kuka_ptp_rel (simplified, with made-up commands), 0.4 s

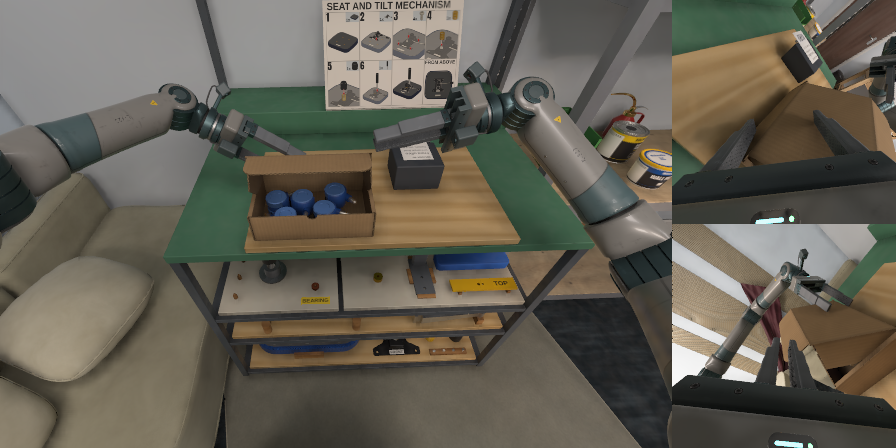R joints 55 40 -37 91 -51 72 7, 616 -116 250, -9 98 -18, 44 -12 -89, 16. L joints 84 32 -91 64 -39 60 -15, 744 69 113, 0 -82 -57, -49 -50 72, 102. Torso joints 618. Base. Camera 126 -15 548, 69 -3 -72, -5 -100 -1

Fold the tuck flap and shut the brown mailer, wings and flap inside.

R: PTP_REL {A1 0.95, A2 -0.83, A3 -1.14, A4 6.41, A5 -8.95, A6 -4.26, A7 -5.34}
R: GRIP(9.8)
